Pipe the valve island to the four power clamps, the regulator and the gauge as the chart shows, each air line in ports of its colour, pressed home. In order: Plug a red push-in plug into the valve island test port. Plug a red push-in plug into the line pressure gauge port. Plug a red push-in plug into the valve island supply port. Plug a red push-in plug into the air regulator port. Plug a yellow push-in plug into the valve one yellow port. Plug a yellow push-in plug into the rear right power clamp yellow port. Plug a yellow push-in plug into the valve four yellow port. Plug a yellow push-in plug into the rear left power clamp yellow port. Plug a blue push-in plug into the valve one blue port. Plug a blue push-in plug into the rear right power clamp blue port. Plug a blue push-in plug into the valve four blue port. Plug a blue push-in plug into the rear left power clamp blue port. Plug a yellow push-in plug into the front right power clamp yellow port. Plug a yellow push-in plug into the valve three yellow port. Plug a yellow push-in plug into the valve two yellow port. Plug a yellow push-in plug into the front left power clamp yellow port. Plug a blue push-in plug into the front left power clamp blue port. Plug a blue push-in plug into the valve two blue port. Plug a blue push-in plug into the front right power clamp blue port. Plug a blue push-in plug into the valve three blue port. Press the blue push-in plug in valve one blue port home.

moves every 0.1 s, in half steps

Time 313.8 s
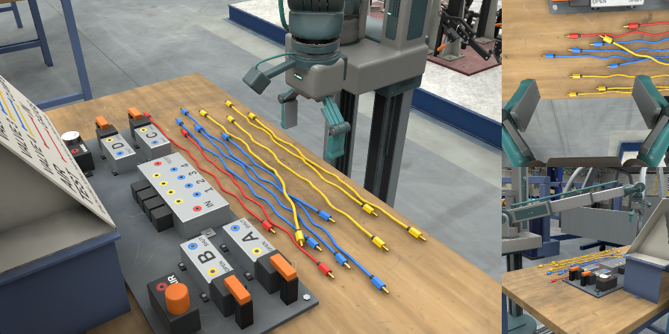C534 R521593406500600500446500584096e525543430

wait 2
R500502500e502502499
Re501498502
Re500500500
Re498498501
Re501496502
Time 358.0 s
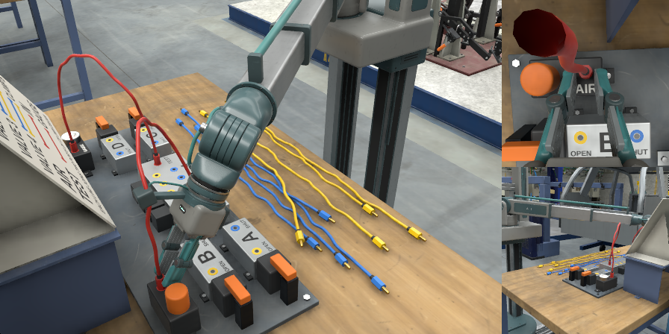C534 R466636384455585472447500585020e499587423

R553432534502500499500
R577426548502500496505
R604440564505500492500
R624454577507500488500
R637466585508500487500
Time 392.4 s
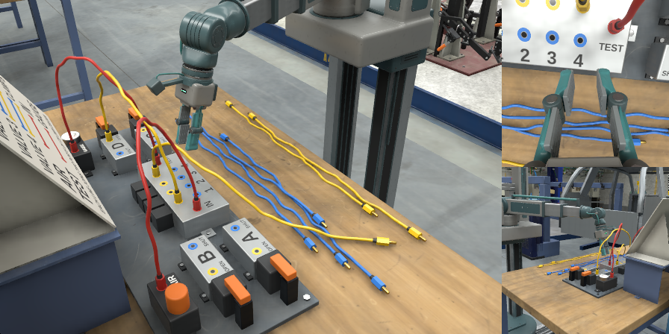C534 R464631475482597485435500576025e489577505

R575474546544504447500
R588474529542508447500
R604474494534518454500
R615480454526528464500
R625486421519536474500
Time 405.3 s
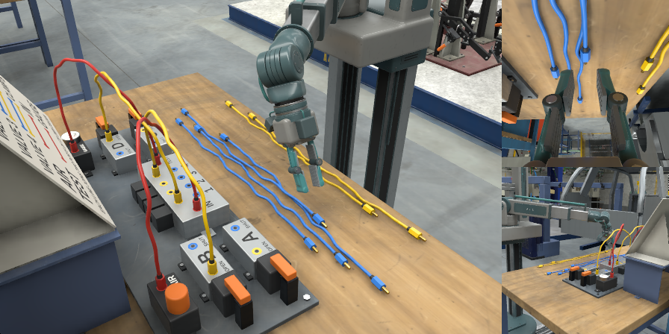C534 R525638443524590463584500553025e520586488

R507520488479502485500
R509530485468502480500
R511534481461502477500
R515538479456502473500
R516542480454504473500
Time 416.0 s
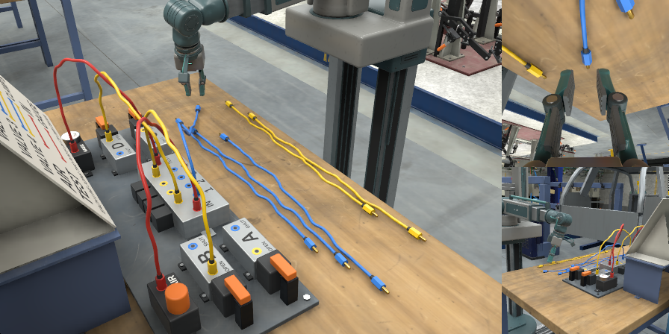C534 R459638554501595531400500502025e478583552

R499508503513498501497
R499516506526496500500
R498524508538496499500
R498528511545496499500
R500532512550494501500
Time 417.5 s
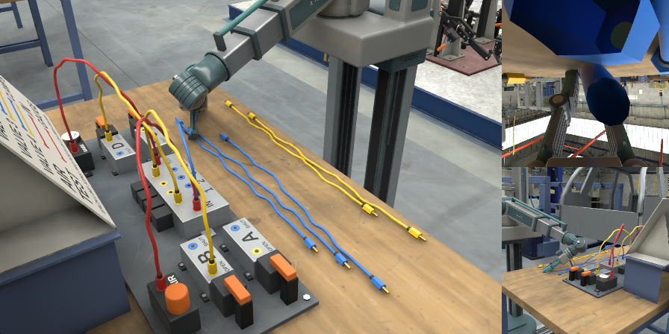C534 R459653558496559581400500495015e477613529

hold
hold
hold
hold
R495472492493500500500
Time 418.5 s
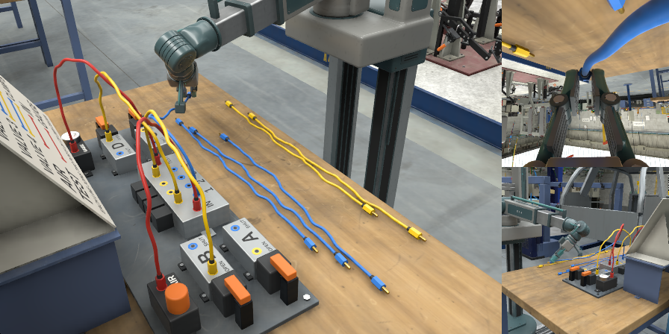C534 R455638550498574568400499498013e473593529

R475436421443530504500
R478452422444534505500
R480460422445538507500
R480466422444538510500
R481466424444538513500
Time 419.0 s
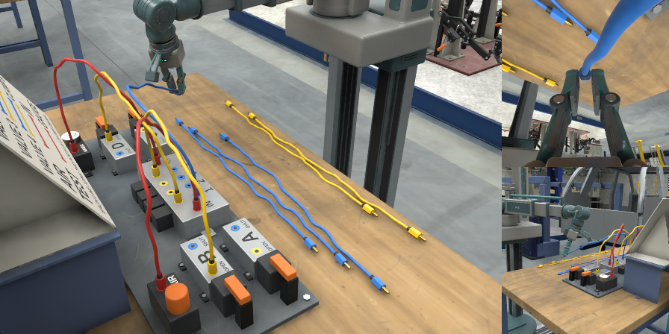C534 R450627532506595530403499524013e465574532

R483470423444538517500
R481472419444538520500
R476478415446536523500
R464490409445532526500
R452502400445528529500
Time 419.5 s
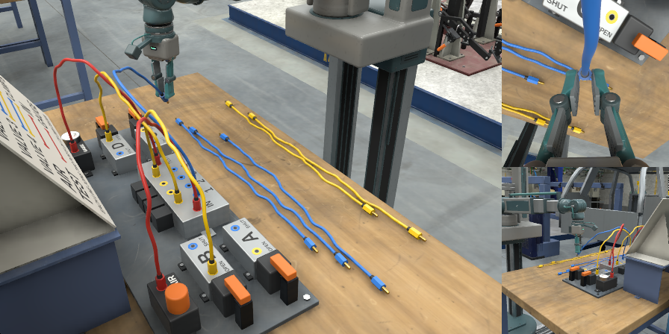C534 R445622515494600492412499548013e466567536

R437516393446524530500
R427528388447520532500
R420536388451516534500
R419542390454514535500
R431546409462510530500
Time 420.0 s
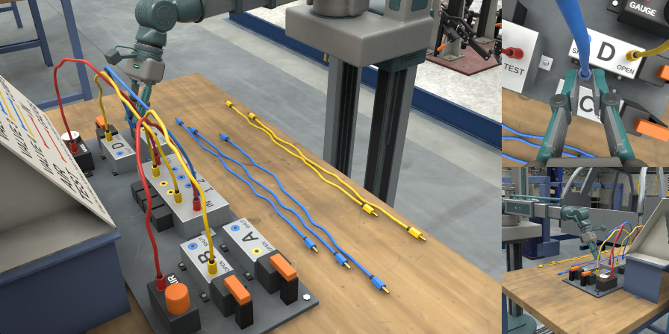C534 R430628493471587461419499559013e465576533

R448548431471506521500
R468536459
R485522481493502507500
R496510493
hold
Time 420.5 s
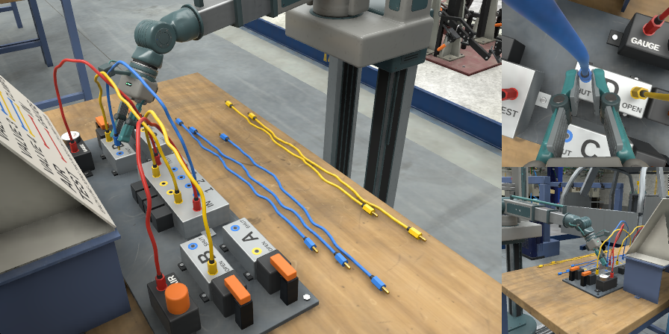C534 R425633486463581453421499561013e464586529

hold
hold
R500500500
hold
hold
R500506500499498498500
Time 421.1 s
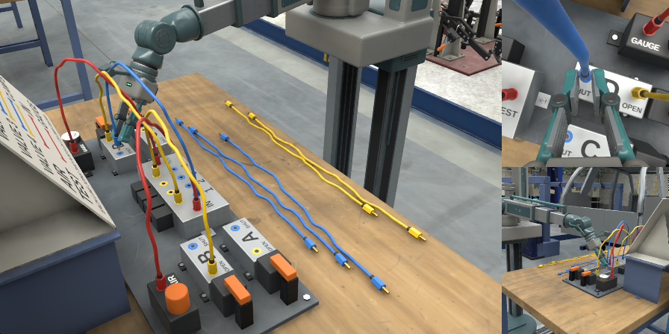C534 R425634486463581454421499561013e464586529

R500512500
R500518500
R500520500
R500522500502500499500
R500524500
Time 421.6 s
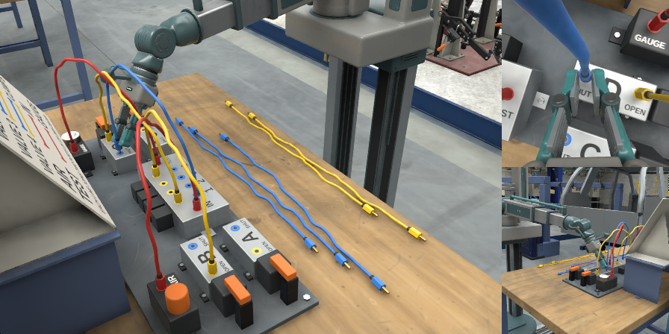C534 R425637486464581453420500561013e463588530

R500528500
R500530500
R500524500
R499520498
R499506498
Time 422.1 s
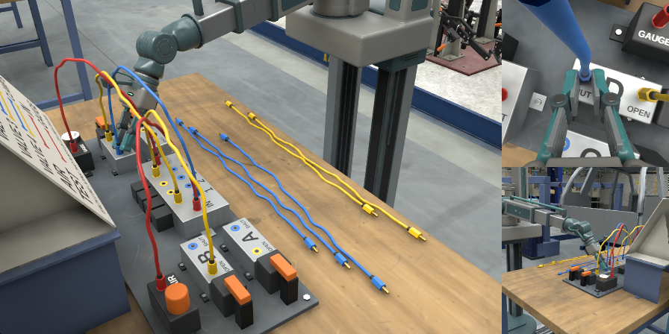C534 R425639486464580452420500561013e463591530

R500498500
hold
hold
R500498500
hold
R500496500
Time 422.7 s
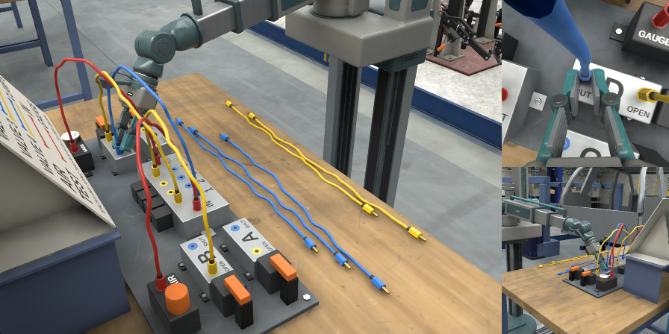C534 R425639486465581453420500561013e463590529

hold
hold
R500496500498500501510
R500496500498500501506
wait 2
R503498505
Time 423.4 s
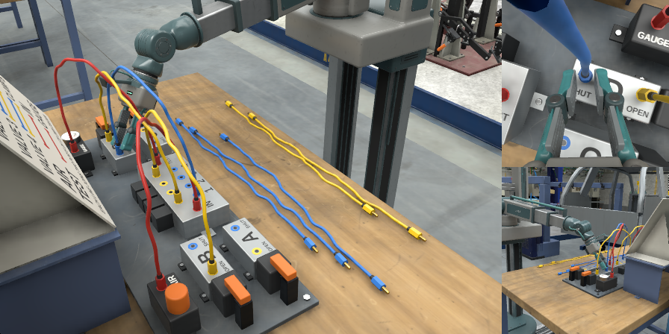C534 R425639486464581453420500561020e463590529

R514490517503500498500
R527478535508500495500
R542470554516500487500
R554468568526500481505
R561468579536500472500
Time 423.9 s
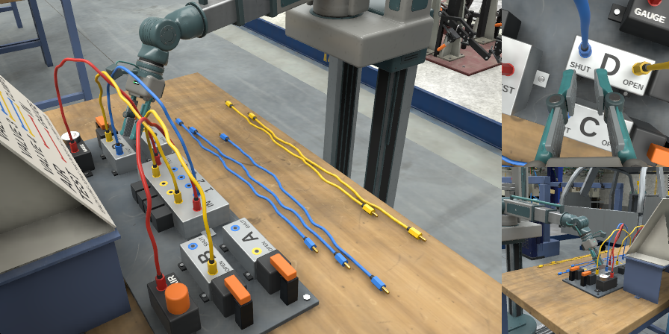C534 R430635493469586459420500561020e466584533

R566472586545500466500
R568474589550500460500
R569476591552500459500
R571476590555498460500
R572480585553492461500
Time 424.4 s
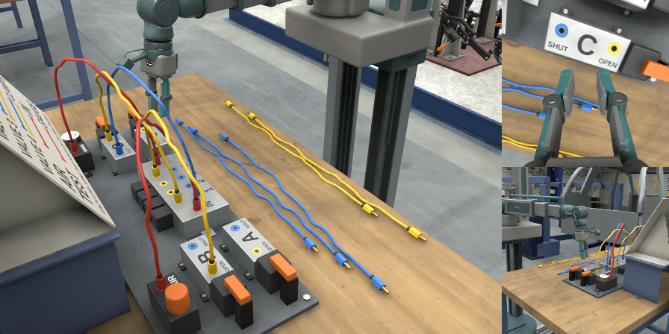C534 R444629511493599490420500560025e466573534

R569488565549478468500
R566496543540464474500
R560506518531450482500
R554512503523442487500
R551516491517438494500
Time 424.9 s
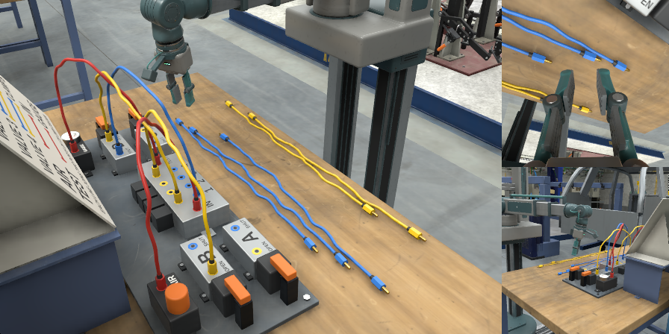C534 R457629519507598517408500539025e470573527

R549518487516436495500
R551518486515436497500
R549518487516436499500
R549518487514436500500
R551516486516436502500
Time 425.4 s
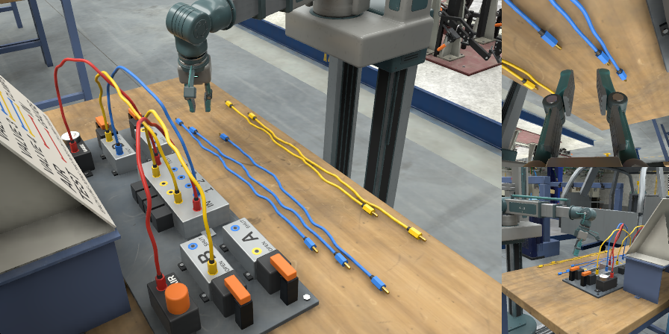C534 R467632517498596530400500495025e483577520

R551516486514436503500
R551516486514436503500
R552518488513436506500
R553518487513436506500
R558520486512442507500
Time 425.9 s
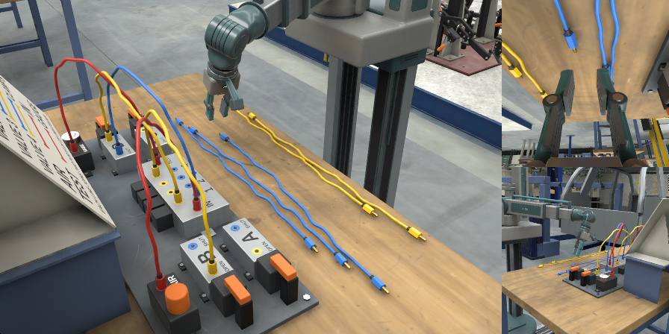C534 R477636514481592534413500451025e501582516

R558518486509454506500
R542514492505470504500
R523508495
hold
hold
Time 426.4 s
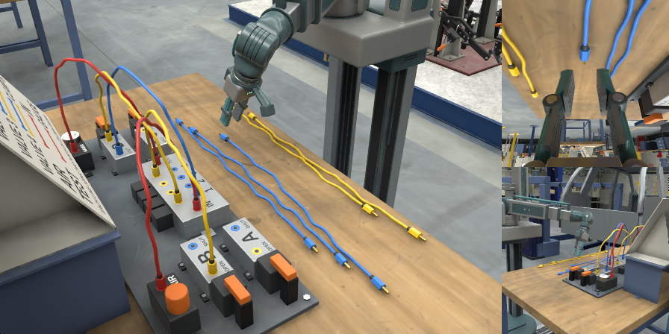C534 R485638513471590533425500434025e512585516

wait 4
R500502500
hold
hold
hold
R500502500501500502497
R498510504511502510500
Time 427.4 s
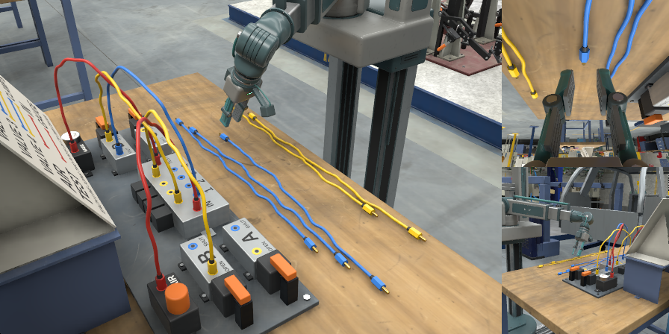C534 R485639512471590533425500434025e512585516

R494520509522504519500
R490532514535508528500
R485538517541510533500
R483544518546510537500
R483546518548510538500
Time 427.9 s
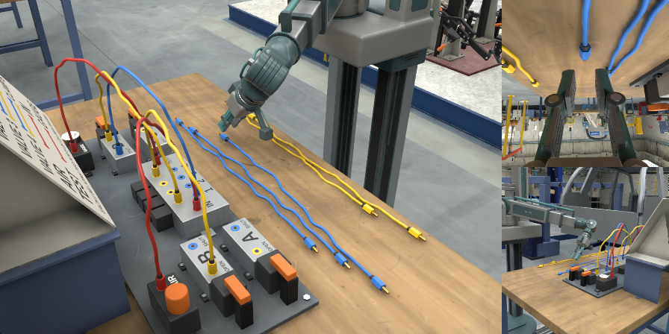C534 R483645515458574553422500437022e516598508

R488548515542508532500
R493546507532506524500
R498536504519502514500
R500522500509500506478
hold
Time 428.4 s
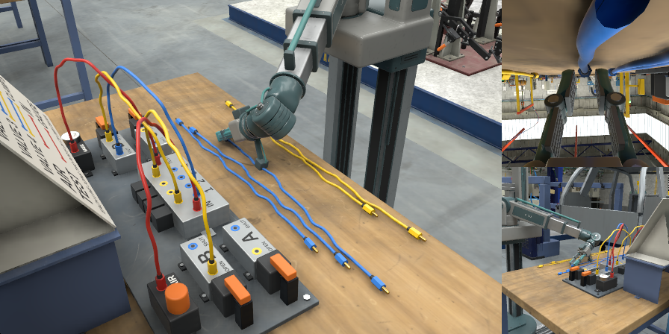C534 R481653517450553568420500440022e518615501

R500504500
hold
hold
hold
hold
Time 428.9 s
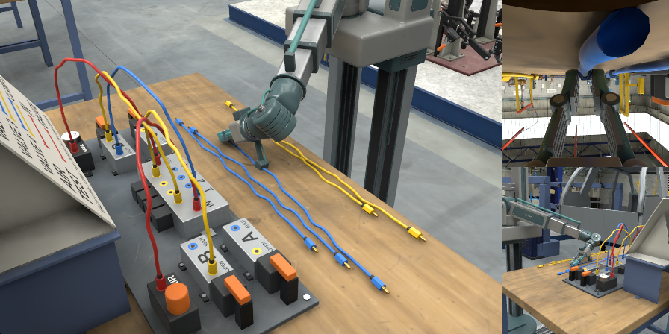C534 R481653517449553568420500440014e518616501

hold
hold
hold
R497474495495500496500
R491444487487502492500
R485412474477504484500
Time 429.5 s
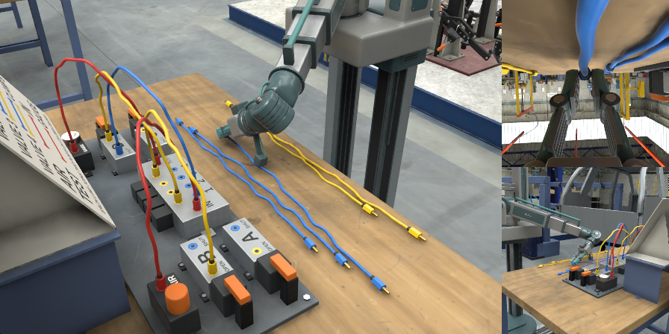C534 R480648516451557566420500441013e517612501

R480400465469508477500
R477408458462518475500
R477424458458528475500
R480446458457536478500
R483460459457542478500
